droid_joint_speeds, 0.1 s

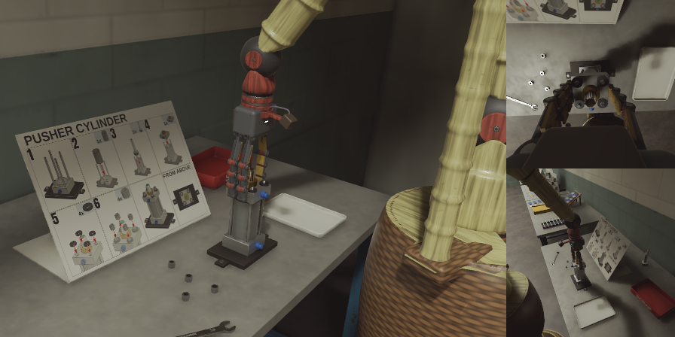R joints -32 3 37 107 0 32 10, 414 241 160, 0 0 -100, 36 -93 0, 69. Torso joints 265. Base. Camera -470 909 641, 74 -56 -37, -58 -81 9

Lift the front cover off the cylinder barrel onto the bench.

[-0.02, -0.22, -0.18, 0.04, 0.00, 0.36, 0.02, 0.54, 0.000, 0.000, 0.000, 0.00]
